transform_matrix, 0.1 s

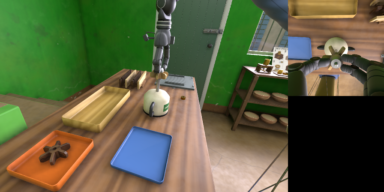R 745 -82 217, -1 1 -100, 5 -100 -1, 29, tips 0 -28 158, 15 23 160, -15 23 160. Camera 586 527 394, 32 -84 -45, -93 -38 5
matrix: 0.999 0.053 -0.008 0.745 0.053 -0.999 0.006 -0.082 -0.008 -0.006 -1.000 0.217; gripper: 0.029; thumb: 0.000 -0.028 0.158; index: 0.015 0.023 0.160; middle: -0.015 0.023 0.160

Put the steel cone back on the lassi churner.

matrix: 0.999 0.052 -0.008 0.745 0.052 -0.999 0.006 -0.082 -0.007 -0.007 -1.000 0.217; gripper: 0.033; thumb: 0.000 -0.031 0.158; index: 0.015 0.026 0.160; middle: -0.015 0.027 0.160
